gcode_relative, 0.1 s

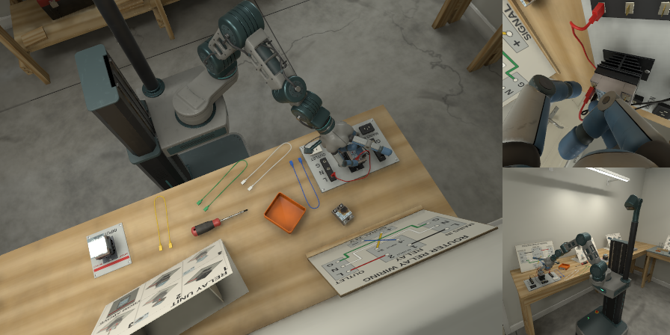R 494 -420 966, 49 -54 -69, 75 66 2, 20, tips 0 -22 157, -24 0 99, 0 18 158, -126 0 136. Base. Camera 77 -739 1996, 8 38 -92, 93 -37 -7

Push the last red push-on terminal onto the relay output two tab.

G91 G1 X-0.1 Y0.3 Z0.7 A0.3 B0.4 C-5.0 S20.7
